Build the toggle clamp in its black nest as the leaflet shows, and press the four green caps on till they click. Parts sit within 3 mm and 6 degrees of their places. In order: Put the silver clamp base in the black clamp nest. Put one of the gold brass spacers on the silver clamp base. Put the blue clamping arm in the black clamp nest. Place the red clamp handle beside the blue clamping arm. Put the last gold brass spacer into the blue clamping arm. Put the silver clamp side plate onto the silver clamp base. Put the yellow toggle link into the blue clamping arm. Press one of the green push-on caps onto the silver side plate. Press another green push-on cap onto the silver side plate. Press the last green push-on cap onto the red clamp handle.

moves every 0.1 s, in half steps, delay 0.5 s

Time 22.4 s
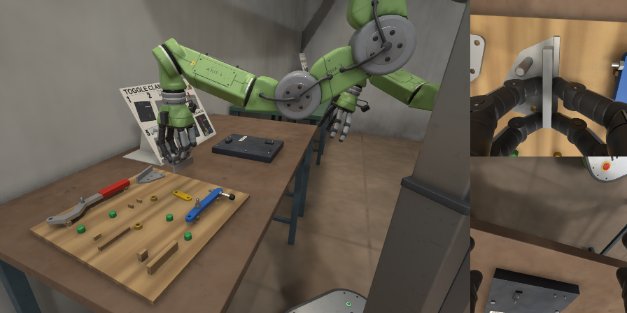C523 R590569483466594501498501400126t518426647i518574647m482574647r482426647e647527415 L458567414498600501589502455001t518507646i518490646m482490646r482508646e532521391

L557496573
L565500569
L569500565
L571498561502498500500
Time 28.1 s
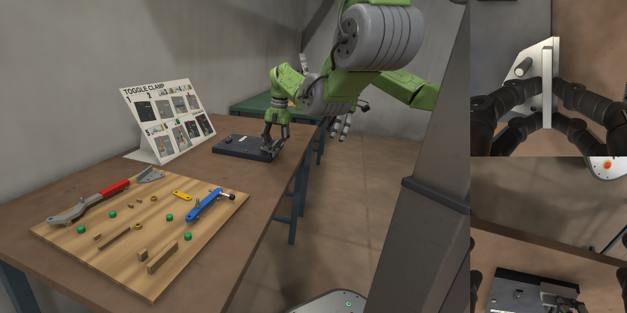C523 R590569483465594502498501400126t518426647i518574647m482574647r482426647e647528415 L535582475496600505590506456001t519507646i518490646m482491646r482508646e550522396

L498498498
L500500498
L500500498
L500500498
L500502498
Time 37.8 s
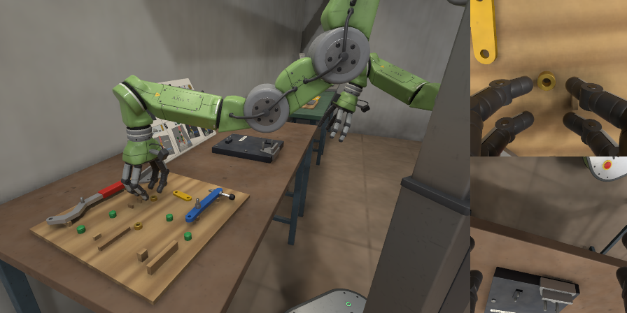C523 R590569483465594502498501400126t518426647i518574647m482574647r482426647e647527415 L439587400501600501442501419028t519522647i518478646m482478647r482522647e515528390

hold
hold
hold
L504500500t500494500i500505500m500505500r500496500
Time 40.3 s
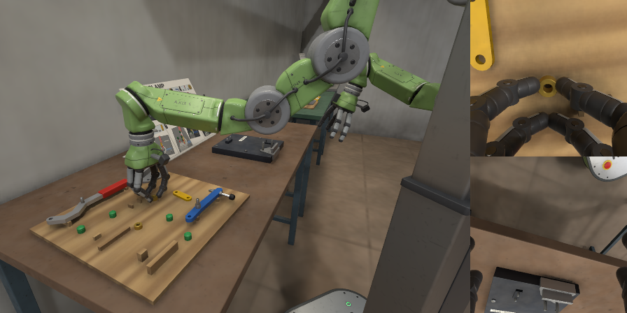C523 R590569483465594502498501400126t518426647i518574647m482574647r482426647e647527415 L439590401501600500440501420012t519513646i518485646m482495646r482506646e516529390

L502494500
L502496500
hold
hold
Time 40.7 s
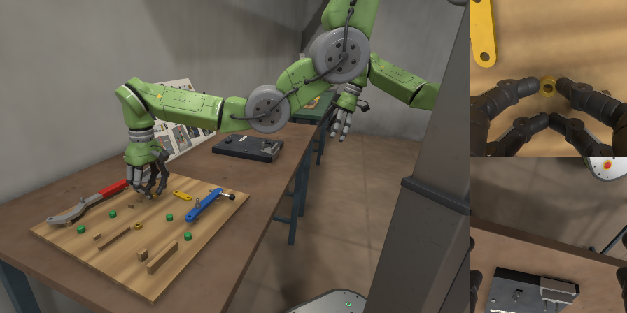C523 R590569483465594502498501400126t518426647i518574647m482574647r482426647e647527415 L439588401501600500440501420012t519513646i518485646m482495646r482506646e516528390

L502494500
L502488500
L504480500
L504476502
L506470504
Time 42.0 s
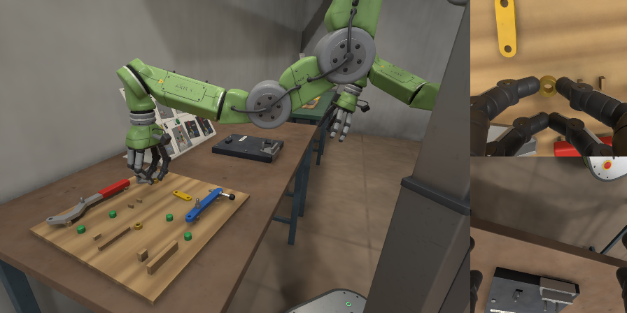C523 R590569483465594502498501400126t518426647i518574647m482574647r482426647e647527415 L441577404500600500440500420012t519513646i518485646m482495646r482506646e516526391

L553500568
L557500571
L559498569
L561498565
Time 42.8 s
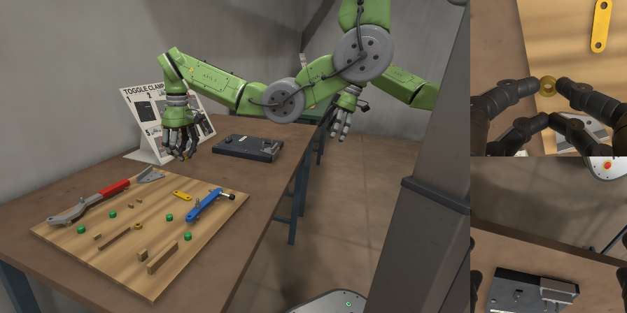C523 R590569483465594502498501400126t518426647i518574647m482574647r482426647e647527415 L459572429500600500440500420012t519513646i518485646m482495646r482506646e527525396

L565500561
L567498561
L567496557
L570496555
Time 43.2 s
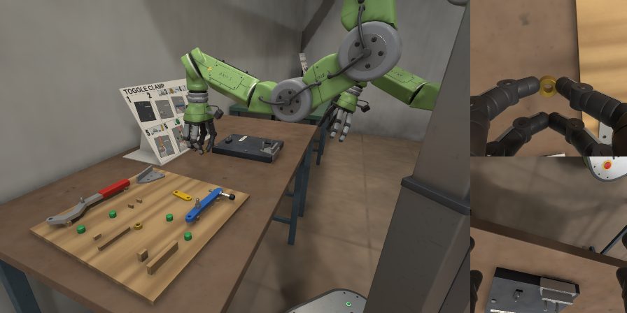C523 R590569483465594502498501400126t518426647i518574647m482574647r482426647e647527415 L472572442500600500440500420012t519513646i518485646m482495646r482506646e533525398

L570496553
L570498551
L570498551
L572498553
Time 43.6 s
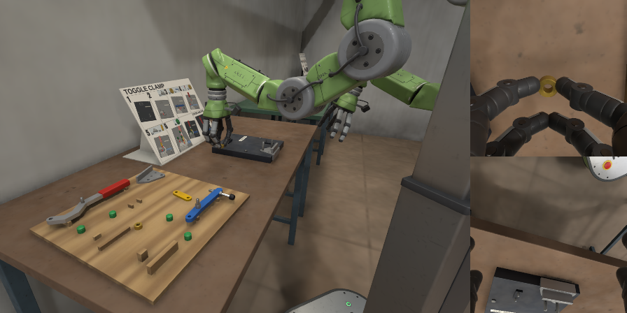C523 R590569483465594502498501400126t518426647i518574647m482574647r482426647e647527415 L485572456500600500440500420012t519513646i518485646m482495646r482506646e537524400

L570496553
L568498549
L564500543
L560500537
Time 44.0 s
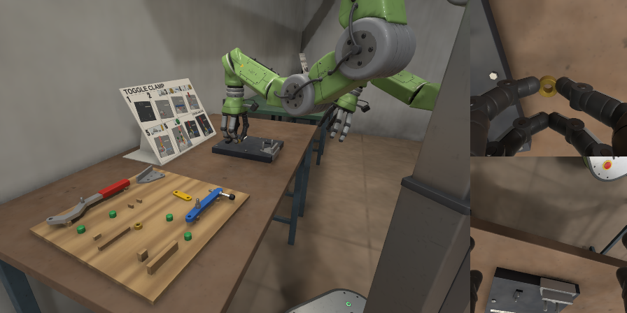C523 R590569483465594502498501400126t518426647i518574647m482574647r482426647e647527415 L500572467500600500440500420012t519513646i518485646m482495646r482506646e540522402

L555500532
L549500528
L545502522
L539498520
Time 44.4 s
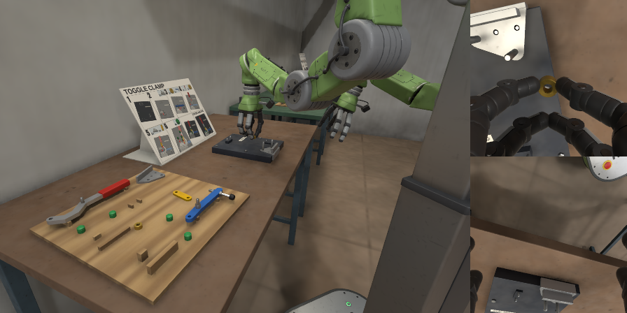C523 R590569483465594502498501400126t518426647i518574647m482574647r482426647e647527415 L514572478500600500440500420012t519513646i518485646m482495646r482506646e542521407

L533500516
L524504511
L516508509
L508508504
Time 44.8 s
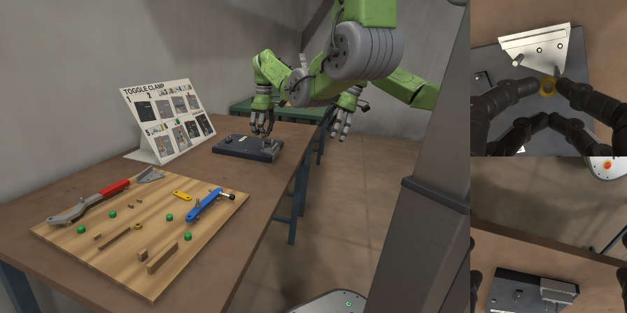C523 R590569483465594502498501400126t518426647i518574647m482574647r482426647e647527415 L525572485500600500440500420012t519513646i518485646m482495646r482506646e545520410

L502508500
hold
hold
hold
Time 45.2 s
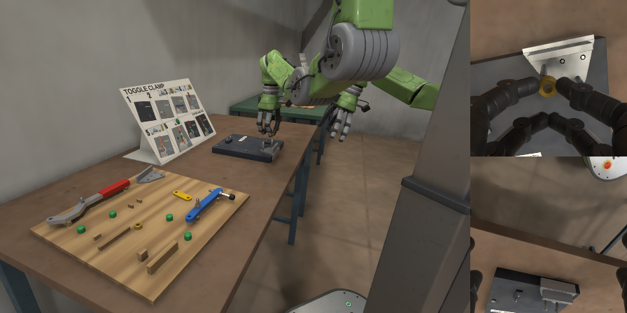C523 R590569483465594502498501400126t518426647i518574647m482574647r482426647e647527415 L532573489500600500440500420012t519513646i518485646m482495646r482506646e546519413

L500500498
L500500498500498500500
L500500496500492500500
L500500496500486500500
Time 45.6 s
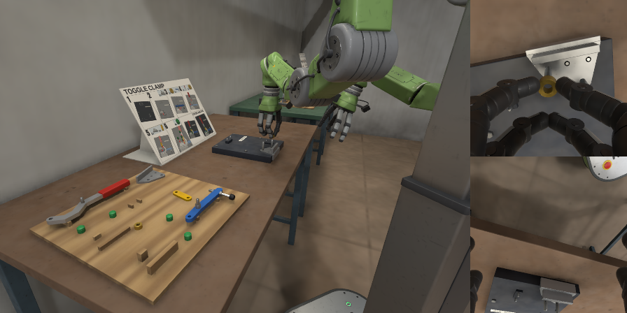C523 R590569483465594502498501400126t518426647i518574647m482574647r482426647e647527415 L532574489500600500440500420012t519513646i518485646m482495646r482506646e546520413

L502502496
L502504496
L502506496
L500506498t500492497i500514495
hold
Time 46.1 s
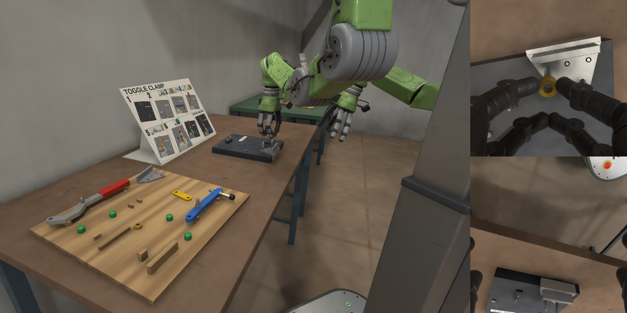C523 R590569483465594502498501400126t518426647i518574647m482574647r482426647e647527415 L532574489501600500442501419012t519513646i518485646m482495646r482506646e546520413

L500502498
L500502498
L500504498
L500504498
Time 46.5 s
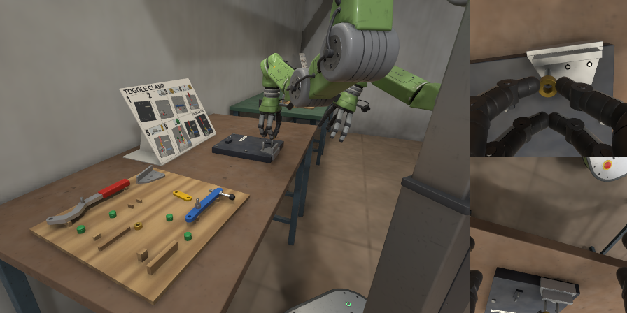C523 R590569483465594502498501400126t518426647i518574647m482574647r482426647e647527415 L532575489501600500445500416012t519513646i518485646m482495646r482506646e546520413

L500506498
L500506498
L500506498
L500508498
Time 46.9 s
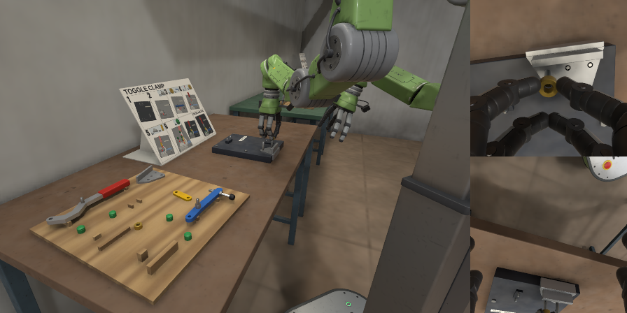C523 R590569483465594502498501400126t518426647i518574647m482574647r482426647e647527415 L532576489501600500445500416012t519513646i518485646m482495646r482506646e546520413

L500508498
L500508498
L500508496
L500510496
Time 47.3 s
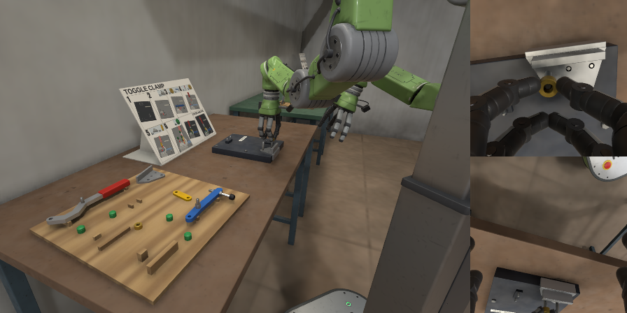C523 R590569483465594502498501400126t518426647i518574647m482574647r482426647e647527415 L532578489501600500445500416012t519513646i518485646m482495646r482506646e546521413

L500510496
L500510498
L500510498
L500508498
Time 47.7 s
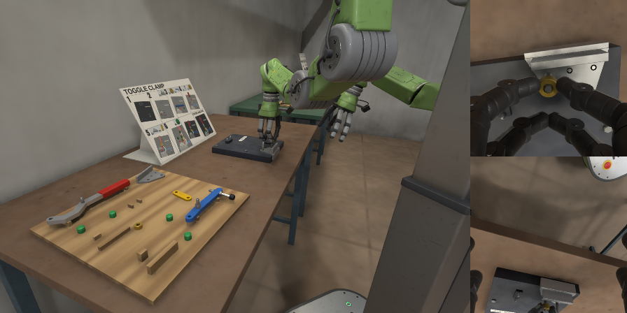C523 R590569483465594502498501400126t518426647i518574647m482574647r482426647e647527415 L532579489501600500445500416012t519513646i518485646m482495646r482506646e546521413

L500508498
L500508498
L500508498
L500506498
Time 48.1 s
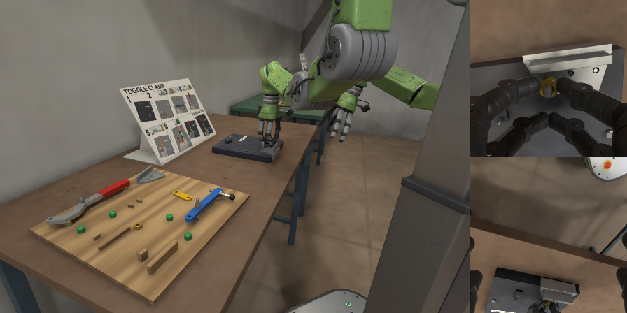C523 R590569483465594502498501400126t518426647i518574647m482574647r482426647e647527415 L532582489501600500445500416012t519513646i518485646m482495646r482506646e546522412

L500504498
hold
hold
hold
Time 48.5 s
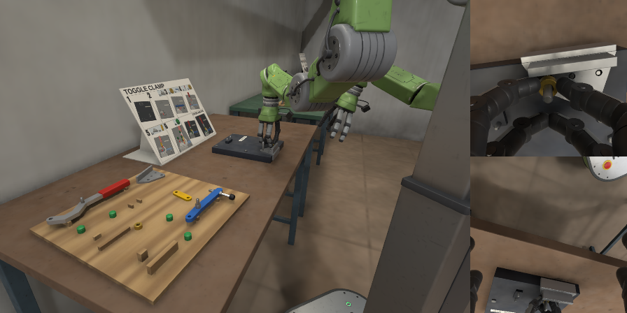C523 R590569483465594502498501400126t518426647i518574647m482574647r482426647e647527415 L532584489501600500445500416012t519513646i518485646m482495646r482506646e546523412

hold
hold
L498500498
hold
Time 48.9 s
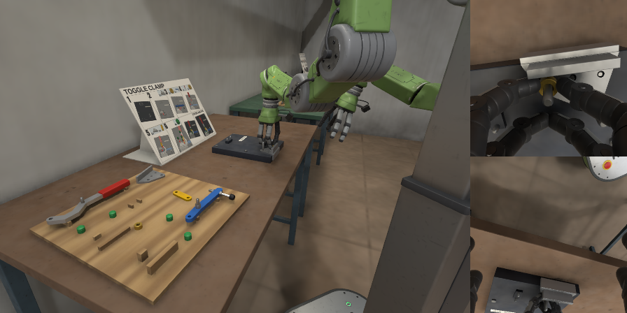C523 R590569483465594502498501400126t518426647i518574647m482574647r482426647e647527415 L532585489501600500445500416012t519513646i518485646m482495646r482506646e546523412

hold
L500500496
hold
Lt500494498i500510496m500509496r500492496
Lt500498499i500504499m500503499r500497499
Lt500501500i500499500m500499500r500501500
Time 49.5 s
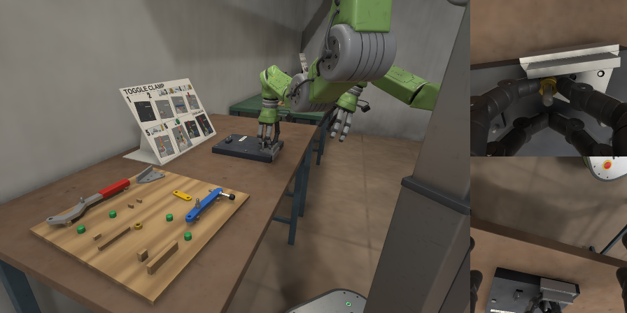C523 R590569483465594502498501400126t518426647i518574647m482574647r482426647e647527415 L532585489501600500445501416012t519513646i518485646m482495646r482506646e546523412

Lt500502500i500499500m500499500r500501500
L500500498t500502500i500498500m500498500r500502500
Lt500503500i500498500m500498500r500502500
Lt500506500i500494500m500493500r500507500
Lt500510500i500490500m500487500r500512500
Lt500510500i500490500m500488500r500512500
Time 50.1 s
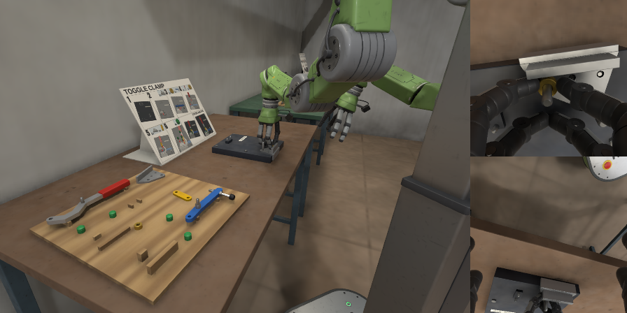C523 R590569483465594502498501400126t518426647i518574647m482574647r482426647e647527415 L532585488501600500445501416014t519514646i518484646m482494646r482507646e546523412

Lt500508500i500491500
Li500500501m500496500
L500492498i500504500
L500486498t500500501i500506500
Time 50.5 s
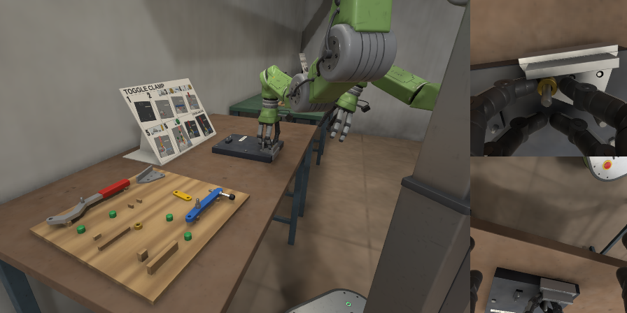C523 R590569483465594502498501400126t518426647i518574647m482574647r482426647e647527415 L532585488501600500445500416019t519517646i518482646m482491646r482510646e546523412

L500476498t500496501r500500501
L500468498t500494500
L500460496500498500500
L494458492500496500500
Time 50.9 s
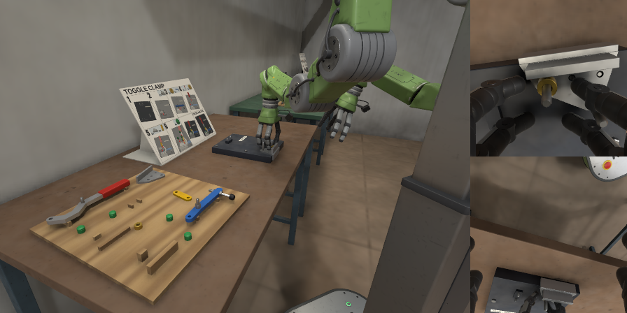C523 R590569483465594502498501400126t518426647i518574647m482574647r482426647e647527415 L532585488501600500445500416039t519528646i518472647m482479646r482522646e546523412

L475466483500488500500
L457476474500478500500
L443486467500472500500
L436490463500468500500
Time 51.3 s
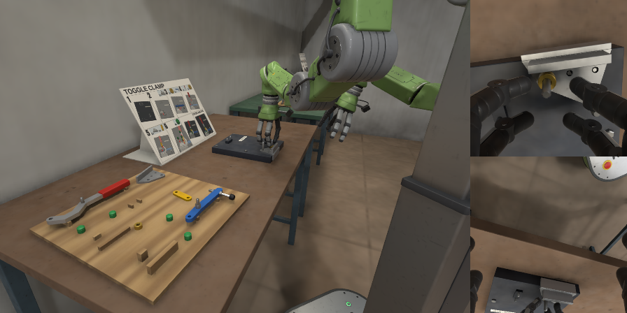C523 R590569483465594502498501400126t518426647i518574647m482574647r482426647e647527415 L532581488500600500445501416031t519525647i518477646m482479646r482522647e546522412

L432494459500468500500
L432498453498466500500
L434500451498466500500
L434500449500466500500
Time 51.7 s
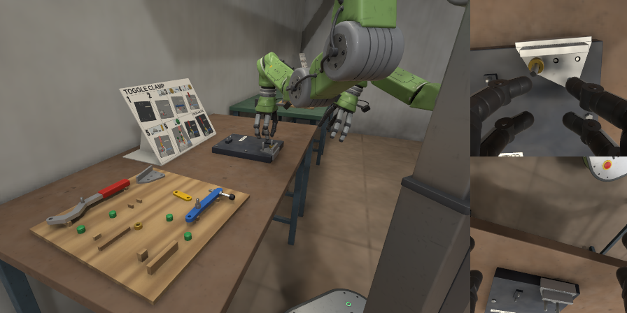C523 R590569483465594502498501400126t518426647i518574647m482574647r482426647e647527415 L527574485500600501453501412029t519522646i518477646m482479646r482522647e545519410

L436498447500466502500
L440500443498466502500e495506480
L445498441498466502500e495506482
L445498441500468502500
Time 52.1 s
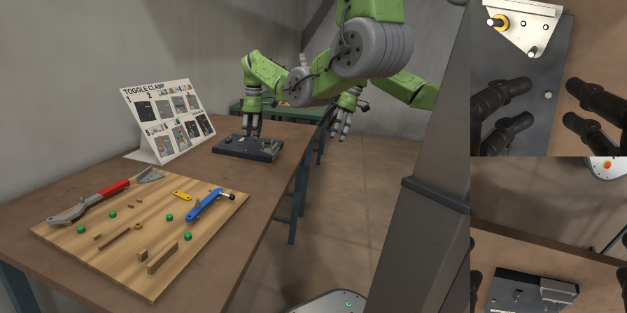C523 R590569483465594502498501400126t518426647i518574647m482574647r482426647e647527415 L513573477501600501475501403029t519522646i518477646m482479646r482522647e543519406

L447498440500468500500
L449502436500466500500
L451500434498466502500
L453500434498466502500
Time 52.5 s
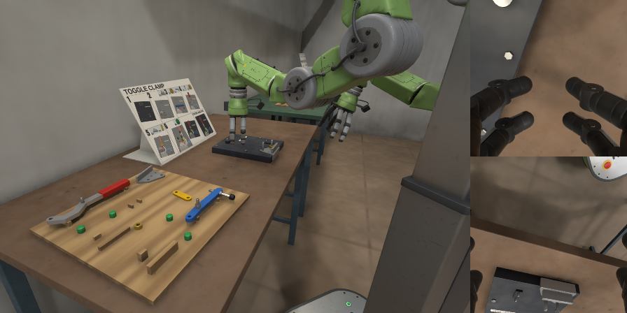C523 R590569483465594502498501400126t518426647i518574647m482574647r482426647e647527415 L499573466501600501500501400029t519522646i518477646m482479646r482522647e541519401

L455498434500466502500
L457498434500466500500
L461498432498466500500
L463500432498466502500
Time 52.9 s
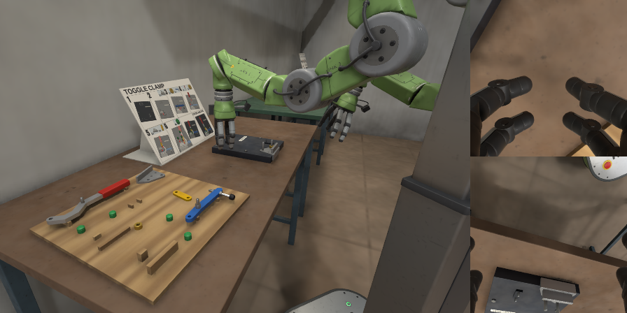C523 R590569483465594502498501400126t518426647i518574647m482574647r482426647e647528415 L487573454501600501524501403029t519522646i518477646m482479646r482522647e540519397

L467502432498466502500
L469502433500468500500
L471502435500468500500
L473502437498468502500
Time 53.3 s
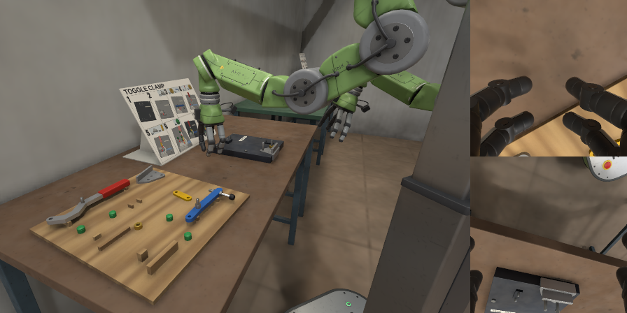C523 R590569483465594502498501400126t518426647i518574647m482574647r482426647e647528415 L477573440501600502547501412029t519522646i518477646m482479646r482522647e540519394

L477502441498470502500
L482504447498474500500
L486506453500478500500
L488508459500482502500
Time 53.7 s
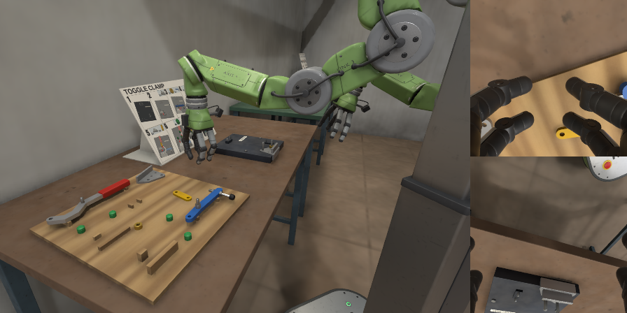C523 R590569483465594502498501400126t518426647i518574647m482574647r482426647e647528415 L470573425501600501567501426029t519522646i518477646m482479646r482522647e539518392

Re500498500 L489510467498486502500e498512496
L493512474498488500500
L497514484500492500500
L498510494
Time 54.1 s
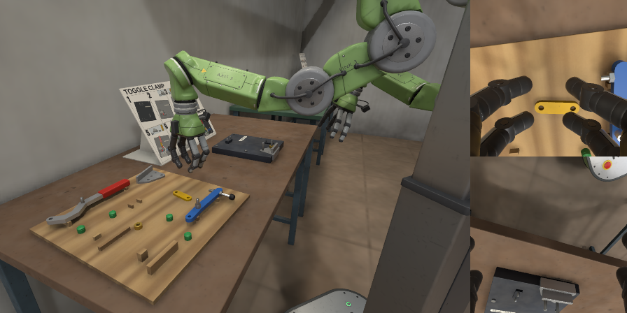C523 R590569483465594502498501400126t518426647i518574647m482574647r482426647e647528415 L464574413500600501582500442029t519522646i518477646m482479646r482522647e538518390

L500506498
hold
hold
hold
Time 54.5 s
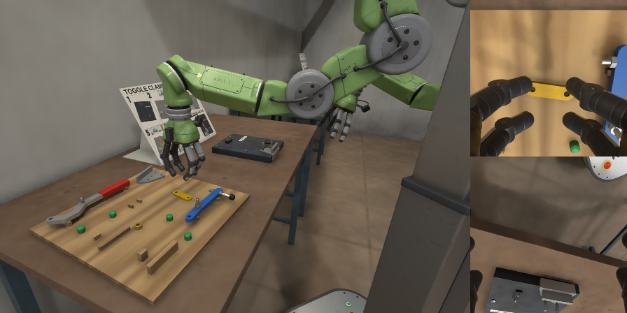C523 R590569483465594502498501400126t518426647i518574647m482574647r482426647e647527415 L462577406500600501588500452029t519522646i518477646m482479646r482522647e537520389

hold
L502498500
hold
hold
